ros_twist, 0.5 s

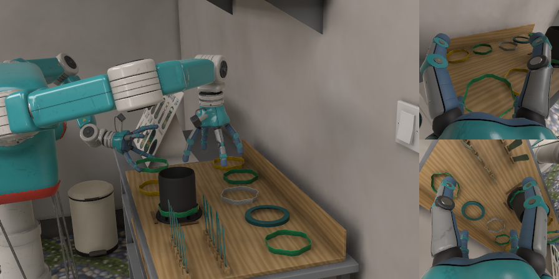R 494 -288 1058, 0 0 -100, 0 100 0, 126, tips 0 -73 123, 72 0 123, 0 72 123, -72 0 123. L 443 222 936, 79 -60 -14, -35 -63 69, 126, tips 0 81 118, 79 0 119, 0 -86 116, -86 0 116. Base. Camera 60 -1533 1492, 31 91 -29, 94 -34 -4

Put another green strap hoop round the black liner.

right_twist: {linear: {x: 0.000, y: 0.000, z: 0.000}, angular: {x: 0.00, y: 0.00, z: 0.00}}
right_gripper: {position: 0.126}
right_thumb: {thumb_x: 0.000, thumb_y: 0.000, thumb_z: 0.000}
right_index: {index_x: 0.000, index_y: 0.000, index_z: 0.000}
right_middle: {middle_x: 0.000, middle_y: 0.000, middle_z: 0.000}
right_ring: {ring_x: 0.000, ring_y: 0.000, ring_z: 0.000}
left_twist: {linear: {x: -0.001, y: -0.192, z: 0.106}, angular: {x: -0.01, y: -0.01, z: -0.28}}
left_gripper: {position: 0.126}
left_thumb: {thumb_x: 0.000, thumb_y: 0.000, thumb_z: 0.000}
left_index: {index_x: 0.000, index_y: 0.000, index_z: 0.000}
left_middle: {middle_x: 0.000, middle_y: 0.012, middle_z: 0.005}
left_ring: {ring_x: 0.009, ring_y: 0.000, ring_z: 0.005}
cmd_vel: {linear: {x: 0.000, y: 0.000}, angular: {z: 0.000}}
